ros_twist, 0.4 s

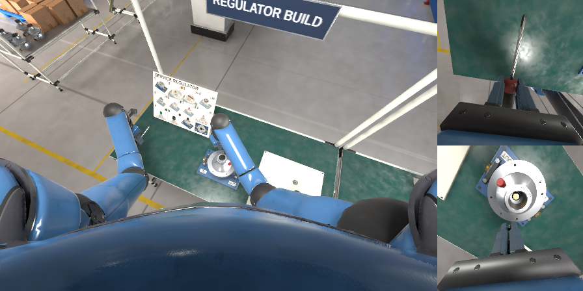R 476 -3 173, 3 -3 -100, -49 87 -4, 8. L 506 434 165, -6 -2 -100, -36 -93 4, 27. Base. Camera 94 2 942, 45 1 -89, 2 -100 0

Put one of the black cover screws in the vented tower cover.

right_twist: {linear: {x: 0.010, y: 0.042, z: -0.117}, angular: {x: 0.06, y: 0.08, z: -0.24}}
right_gripper: {position: 0.000}
left_twist: {linear: {x: 0.000, y: 0.000, z: 0.000}, angular: {x: 0.00, y: 0.00, z: 0.00}}
left_gripper: {position: 0.000}
cmd_vel: {linear: {x: 0.000, y: 0.000}, angular: {z: 0.000}}
